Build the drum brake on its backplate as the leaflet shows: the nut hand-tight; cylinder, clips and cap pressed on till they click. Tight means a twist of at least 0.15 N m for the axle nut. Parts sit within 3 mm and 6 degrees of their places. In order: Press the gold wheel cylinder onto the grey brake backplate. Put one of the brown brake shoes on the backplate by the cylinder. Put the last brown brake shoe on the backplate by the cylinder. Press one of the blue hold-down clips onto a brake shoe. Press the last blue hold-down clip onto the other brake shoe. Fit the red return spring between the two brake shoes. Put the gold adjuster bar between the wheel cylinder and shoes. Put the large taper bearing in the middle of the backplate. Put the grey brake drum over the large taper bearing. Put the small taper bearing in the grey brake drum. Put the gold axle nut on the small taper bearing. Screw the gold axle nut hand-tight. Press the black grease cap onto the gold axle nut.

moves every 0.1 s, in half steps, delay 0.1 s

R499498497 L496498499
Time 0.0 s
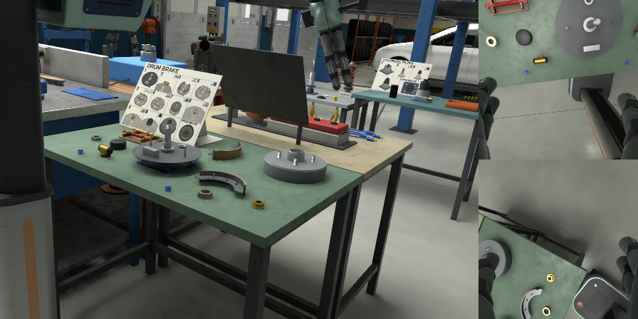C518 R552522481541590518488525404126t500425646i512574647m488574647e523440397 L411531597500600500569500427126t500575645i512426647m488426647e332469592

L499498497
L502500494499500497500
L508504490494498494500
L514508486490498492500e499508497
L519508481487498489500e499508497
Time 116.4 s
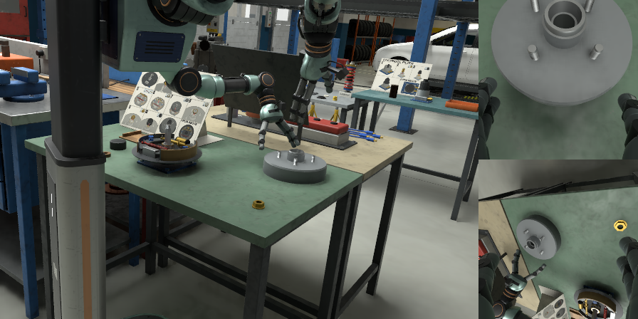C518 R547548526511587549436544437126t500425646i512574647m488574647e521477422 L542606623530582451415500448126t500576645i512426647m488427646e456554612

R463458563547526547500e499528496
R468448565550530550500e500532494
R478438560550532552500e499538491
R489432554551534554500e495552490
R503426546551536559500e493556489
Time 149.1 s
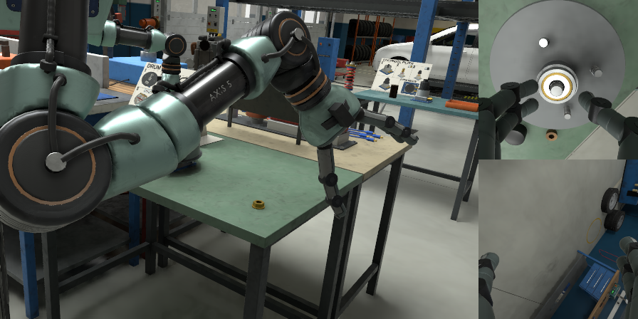C518 R550550401570571513564431535126t500425645i512574646m488574647e457537340 L447583597497600501489501401043t500531645i512471646m488470647e381512556

hold
hold
L508482490t500498500i500501500m500503499
L521472476t500489498i500508499m500509498
L542486453t500497500i500503500m500504500
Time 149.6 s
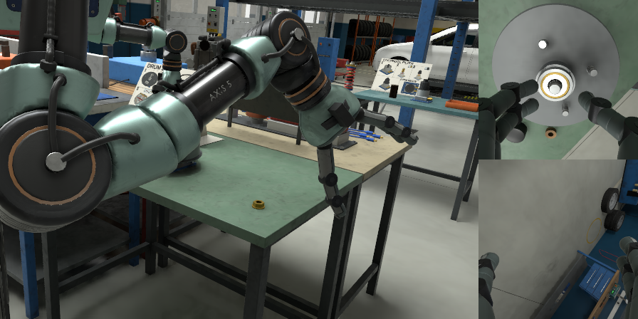C518 R550550401570571513564431535126t500425645i512574646m488574647e457537340 L449580596497600501489500401042t500530645i512471646m488472646e381511557

L559514436501500498500t500488497i500510498m500510498
L571526427t500504501i500498501m500497501
L571528427
L571528427m500494501
L571528426
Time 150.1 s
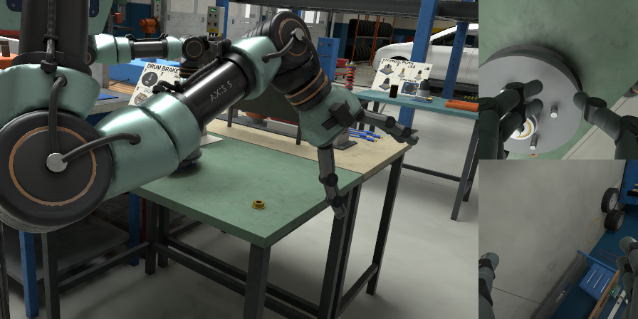C518 R550550401569571513564431535126t500425645i512574646m488574647e457537340 L465585579498600501489501401035t500527645i512474647m488475646e392527547

L571528427
L571528427499500497500
L571528427
L571528427
L571528427
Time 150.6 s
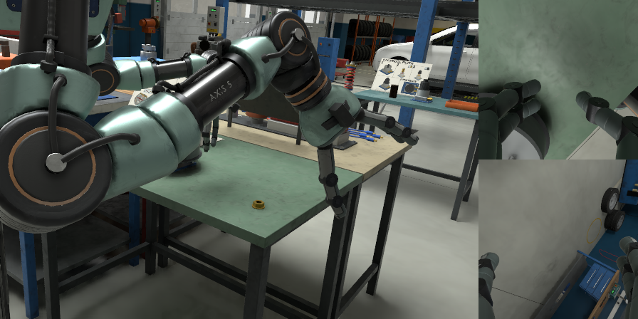C518 R550550401570571513564431535126t500425645i512574646m488574647e457537340 L485593560499600500489500401038t500528645i512473647m488473646e412541528

L568528429
L568528429501498498500
L571528427
L570528429
L570528429
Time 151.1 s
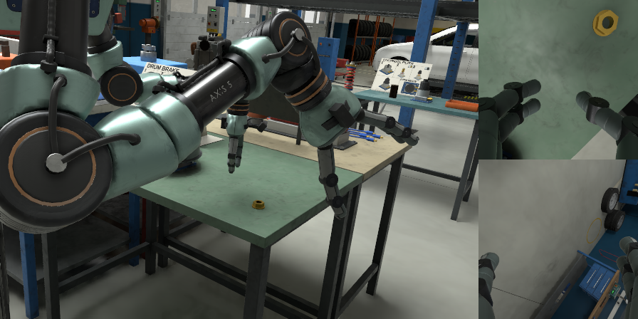C518 R550550401569571513564431535126t500425645i512574646m488574647e457537340 L504601541499600500490500400038t500528645i512473647m488473646e430544510

L564526434
L560524439
L547518451499500497500
L534512463
L516506480
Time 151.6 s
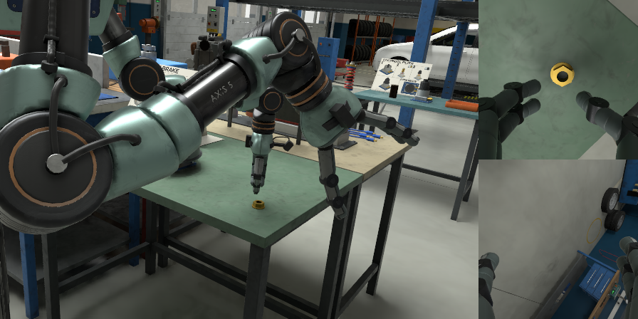C518 R550550401569571513564431535126t500425645i512574646m488574647e457537340 L520608525499600500490500400038t500528645i512473647m488473646e445539499

hold
L497500501
hold
L497498501
L497500501
L497514501
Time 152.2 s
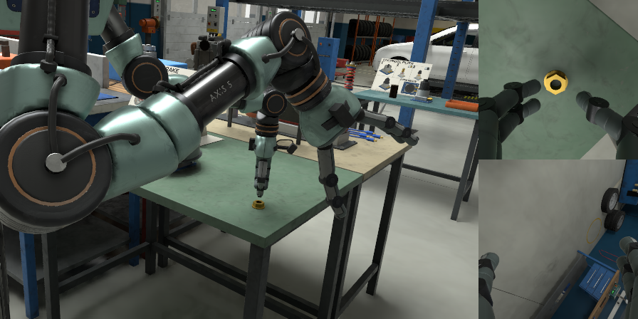C518 R550550401569571513564431535126t500425645i512574646m488574647e457537340 L521608524500600500490500400038t500528645i512473647m488473646e447537498

L497528503
L497532503
L499532502
L500528500
L498522499
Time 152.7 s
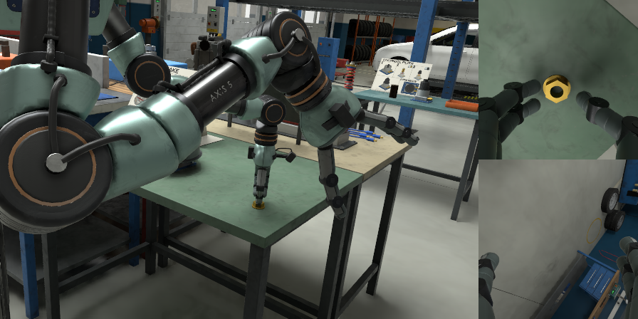C518 R550550401569571513564431535126t500425645i512574646m488574647e457537340 L521615524500600500490500400038t500528645i512473647m488473646e448536500

L496512501
hold
hold
hold
L498498499
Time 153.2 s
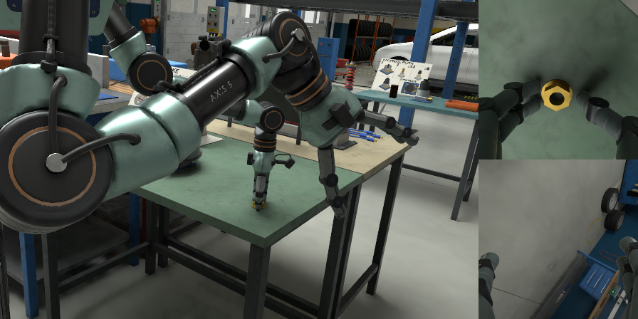C518 R550550401569571513564431535126t500425645i512574646m488574647e457537340 L521618524500600500490500400038t500528645i512473647m488473646e449536501

Lt500497500i500505500m500504500
Lt500496500m500505500
Li500506500
Lt500496500i500506500m500505500
Lt500496500i500506500m500505500
Lt500496500i500506499m500505500
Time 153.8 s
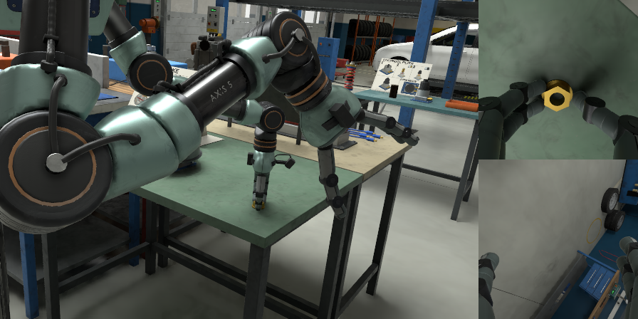C518 R550550401569571513564431535126t500425645i512574646m488574647e457537340 L521618524500600500490500400027t500524645i512480647m488478646e449536501

Lt500496500i500506499m500505500
Lt500501500i500501499m500501500
Lt500489496i500509497m500508497
Lt500477490i500517493m500517493
Lt500469484i500524489m500523489
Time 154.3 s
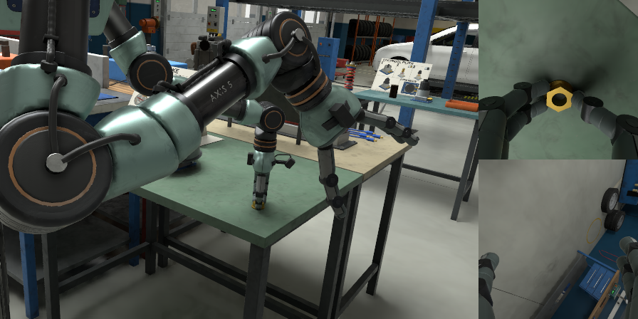C518 R550550401569571513564431535126t500425645i512574646m488574647e457537340 L521618524500600500490500400021t500521645i512483646m488482646e449536501

Lt500471485m500523490
Li500524489
hold
Lt500473487
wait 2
L497498501
hold
L499498502
hold
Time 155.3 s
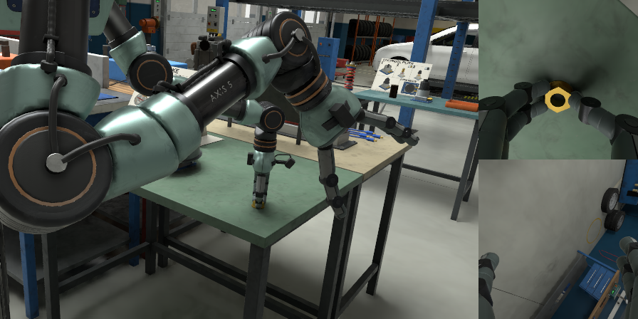C518 R550550401569571513564431535126t500425645i512574646m488574647e457537340 L521618524500600500490500400019t500519644i512483646m488482646e449536501

hold
L497498501
L494484504
L488458510500498500500
L470444525500496500500
L446448549502494501500
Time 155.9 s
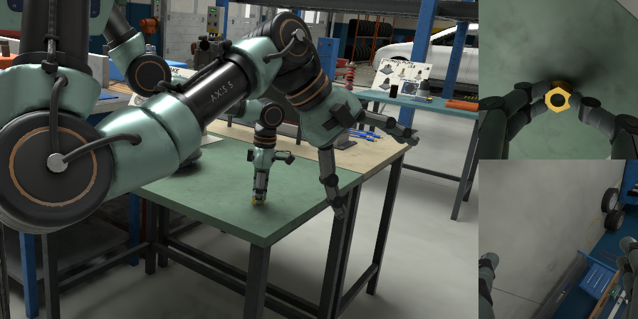C518 R550550401569571513564431535126t500425645i512574646m488574647e457537340 L521615525500600500491500400019t500519644i512483646m488482646e447537500

L429458568502494501500
L423464574502494501500
L421466578502492501500
L424468577503492499500
L424468575501492498500
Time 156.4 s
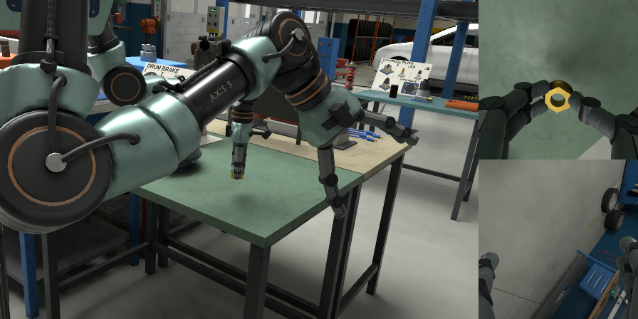C518 R550550401569571513564431535126t500425645i512574646m488574647e457537340 L503603542500600502497502400019t500519644i512483646m488482646e431544508

L423468574500492500500
L423468574502492501500i500525488m500524489
L423468574502492501500
L422466576502492501500
L423466574502492501500
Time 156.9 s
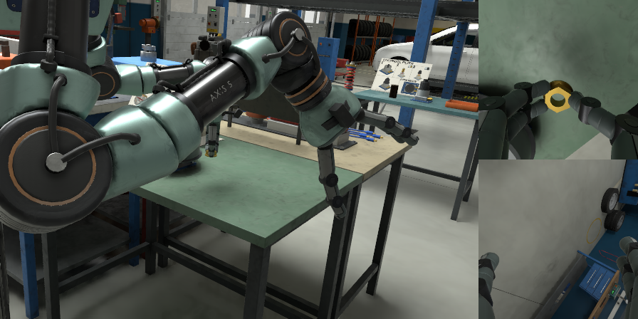C518 R550550401569571513564431535126t500425645i512574646m488574647e457537340 L485596560501600503503503400019t500519644i512483646m488482646e411542526

L423466574503492499500
L425468573503494499500
L423468574502494501500
L423466574500492500500
L426468569501492498500
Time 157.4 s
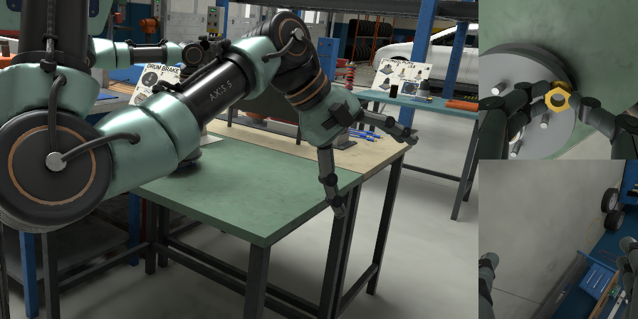C518 R550550401569571513564431535126t500425645i512574646m488574647e457537340 L463587582500600506511505401019t500519644i512483646m488482646e390528546

L433470563503494499500
L446482549502494501500
L468502529
L485510514
hold
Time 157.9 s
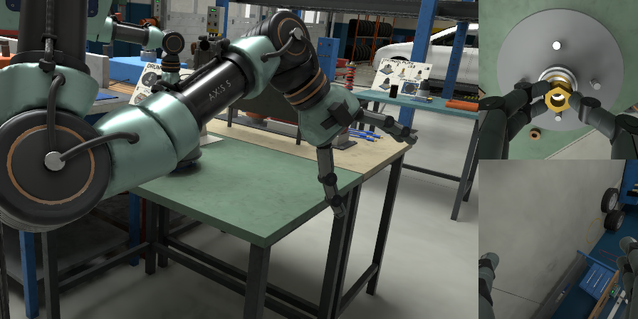C518 R550550401570571513564431535126t500425645i512574646m488574647e457537340 L448582597501600506516506402019t500519644i512483646m488482646e379510557

hold
hold
L497498497
hold
hold
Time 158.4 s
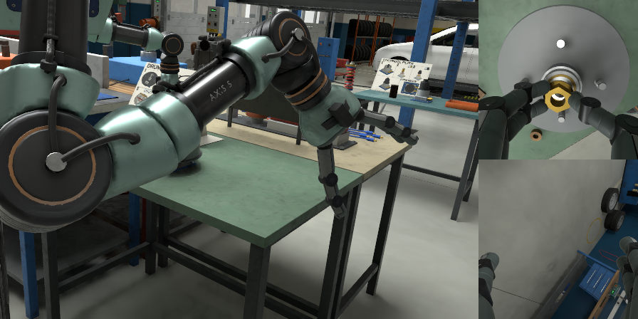C518 R550550401569571513564431535126t500425645i512574646m488574647e457537340 L448583598501600506516506402019t500519644i512483646m488482646e379510557

L499498496
hold
hold
hold
L499504497
L499510496503500499500
